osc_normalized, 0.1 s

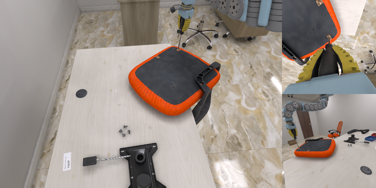R 795 -71 241, 0 0 -100, 100 2 0, 18. Base. Camera -20 592 854, 57 -25 -78, -43 -90 -2

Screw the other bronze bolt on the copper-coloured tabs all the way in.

[-0.002, 0.002, 0.000, -0.001, 0.000, -0.327, 0.91, 0.000, 0.000, 0.000]
